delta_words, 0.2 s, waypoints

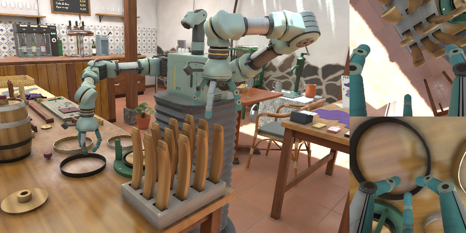R -364 490 1050, -1 100 -9, 6 9 99, 33, tips 0 -24 147, 21 13 147, -21 13 147. L 130 213 795, 0 100 0, -65 0 76, 142, tips 0 82 147, 71 -41 147, -71 -41 147. Base. Camera 545, 1 30 95, 100 -3 0

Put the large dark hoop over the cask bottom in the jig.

R right 3 up 55 near 52 tipaway 5 ccw 7 close 1i500499500m500500499 L near 1 tipaway 0 B500500500
